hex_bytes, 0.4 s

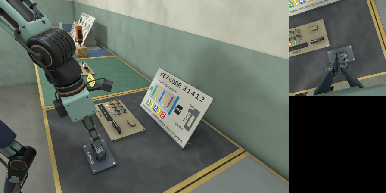R -113 373 387, 23 96 13, 51 0 -86, 2. Camera 437, 4 49 87, 100 -9 0

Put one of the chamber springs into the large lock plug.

8067F57D9800800800E09
